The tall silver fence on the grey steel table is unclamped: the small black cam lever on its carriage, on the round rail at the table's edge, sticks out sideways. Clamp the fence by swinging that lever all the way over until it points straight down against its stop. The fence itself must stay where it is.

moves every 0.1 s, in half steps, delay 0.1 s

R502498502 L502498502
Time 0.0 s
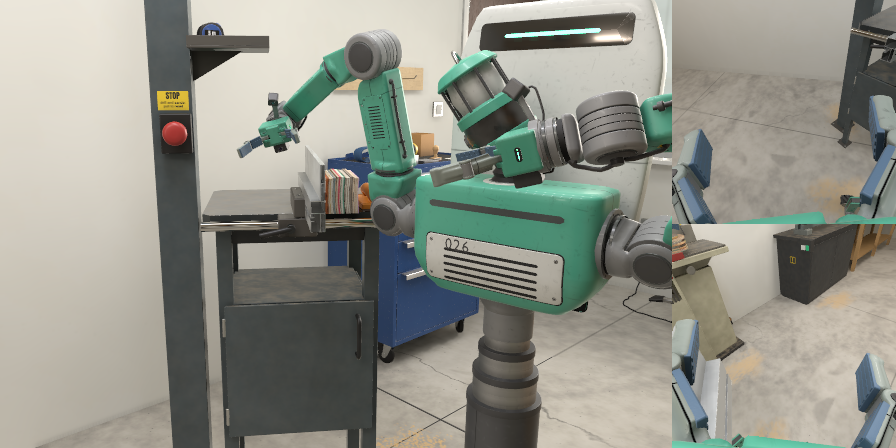C512 R460529596490524403405526517116e520478596 L538525461414529543543493590116e669507445

B503503501
B510509503
B521519506
B531529509
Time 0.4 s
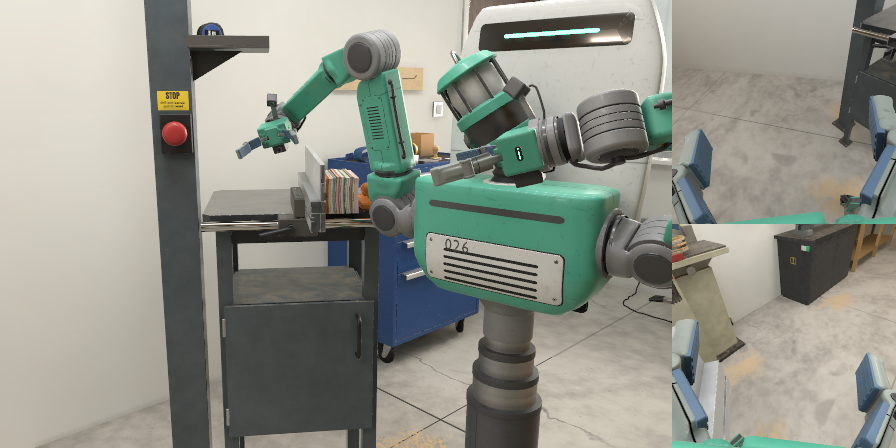C512 R459530592491523403405526516116e520478591 L538524458414529542542493591116e670507440

B540537512
B545542514
B548545515
B548544514
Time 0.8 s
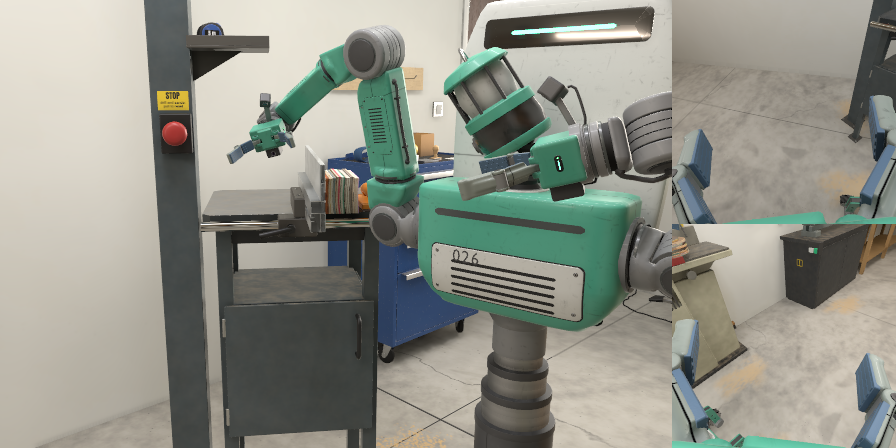C512 R460529560494524403404526512116e521478563 L544525430412528539538493592116e677508419

B546541514
B541536512
R497500508 B533530510
B524522507
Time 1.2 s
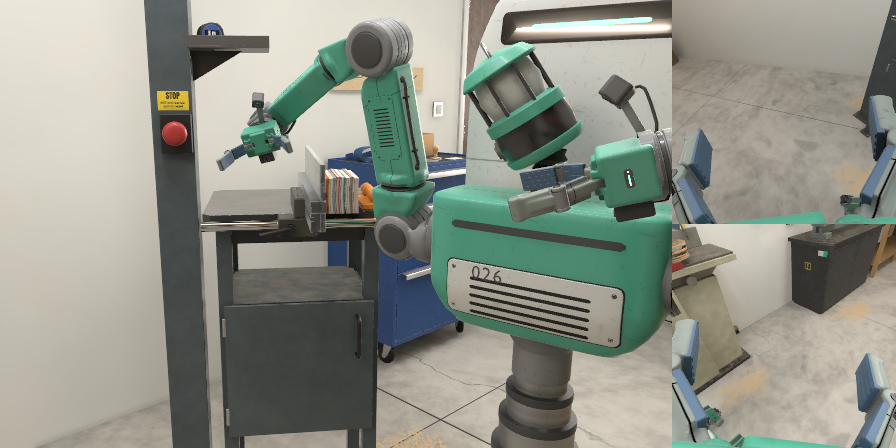C512 R460529532498525403404526509116e520478539 L549525404411528536535493593116e681507399

L499494510 B513512505
hold
hold
hold
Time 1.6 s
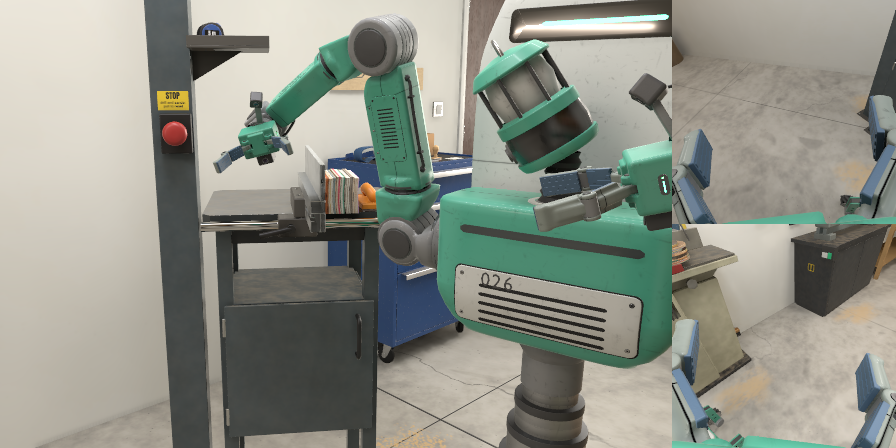C512 R460529528498524403404526508116e519478534 L550525401411528535535493594116e681506396

hold
hold
hold
hold
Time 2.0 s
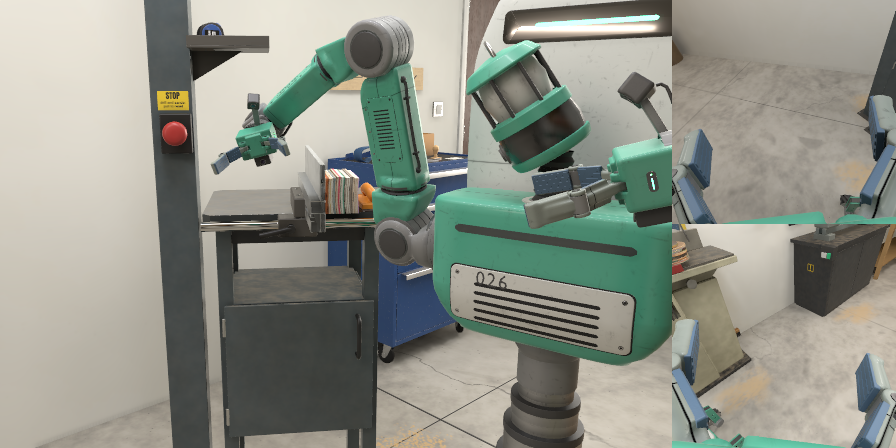C512 R460529528498524403404526508116e520478533 L550525401411529535534493594116e682507396

hold
hold
hold
R500500502502500500500
R496508504508500499500
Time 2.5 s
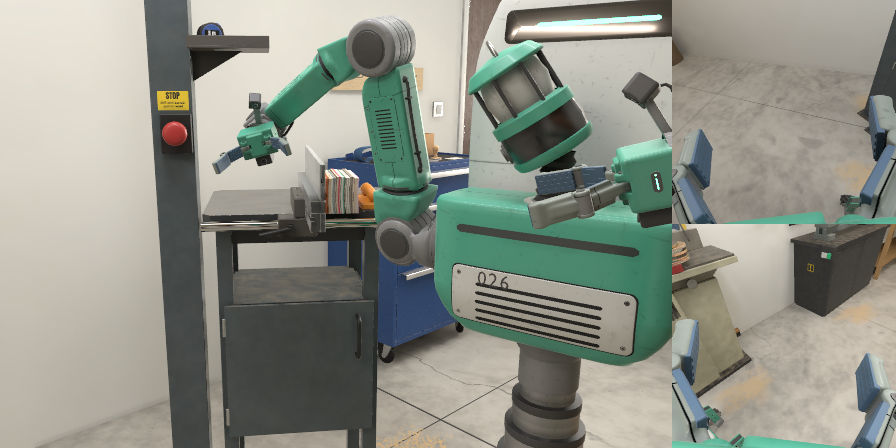C512 R460529528498524403404526508116e520478533 L550525401411529535534493594116e682507395

R488526507520502501500
R481546513534502502500e473510460
R474564524550502500500e462518443
R471578538564500501500e455526431
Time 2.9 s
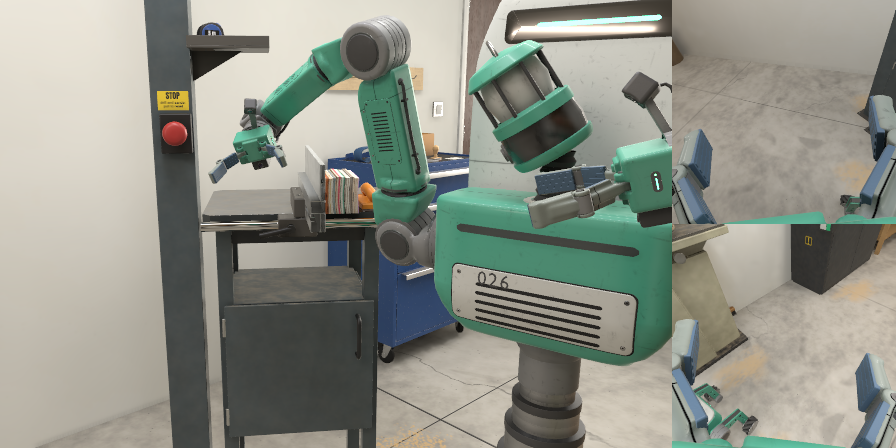C512 R456538530497545411404523515116e515480526 L550525401411529535534493594116e682507395

R470584556576496501500e450534421
R471582574586492500500e444542414
R472570592592486499500e443552410
R475552604596482497500e443560410
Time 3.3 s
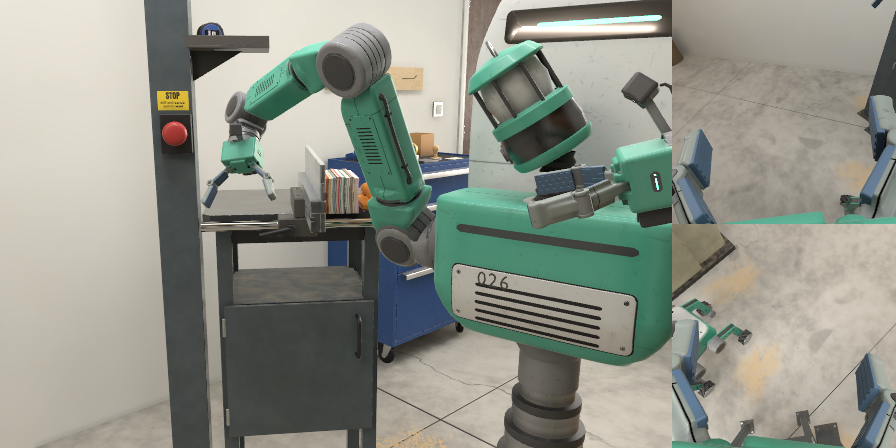C512 R450554544500586450403512520116e505487511 L550525401411529535534493594116e682507396

R478528608596476493500e446568412
R479504606591474489500e450572419
R479484596583472488500e457574427
R480470580573472487500e464568438
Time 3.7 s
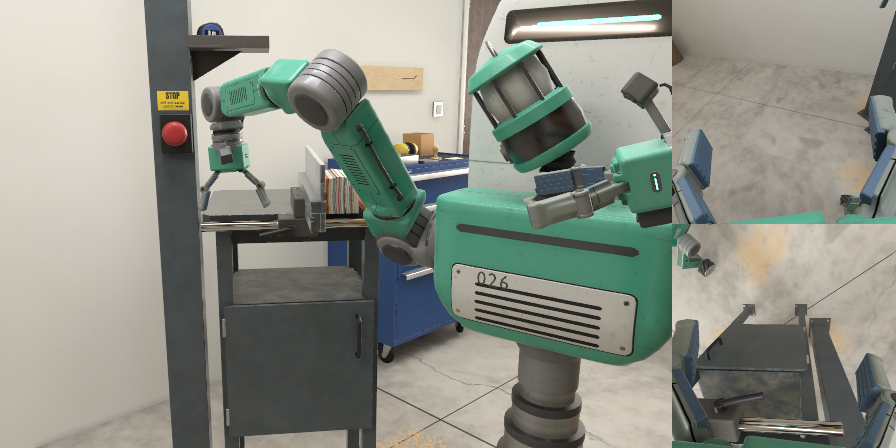C512 R446558563509600504401508510116e497497498 L550525401411529535534493594116e682507396

R480464562563476485500e470560448
R483466545549482488500e479550459
R488472529533486492500e486538473
R495482514518492495500
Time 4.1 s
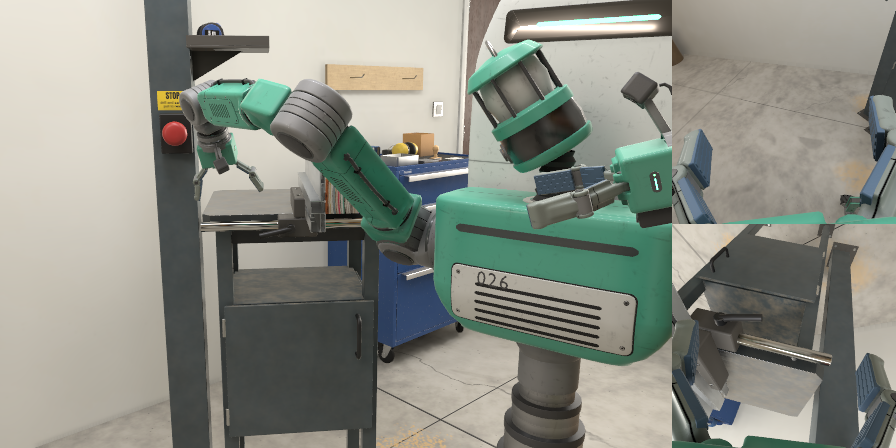C512 R441551574513588546401516498116e490510487 L550525401411529535534493594116e682507396

hold
hold
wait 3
R506496502
hold
